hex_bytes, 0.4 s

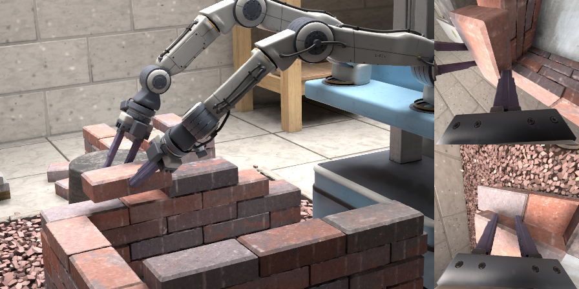R -277 554 1705, -45 87 -21, 77 50 40, 36. L -214 550 1597, -67 66 35, 33 68 -65, 0. Camera 891, -1 28 96, 100 4 0

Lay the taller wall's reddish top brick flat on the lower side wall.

A028998FE8008008008FF8F17579FA800800800FB9
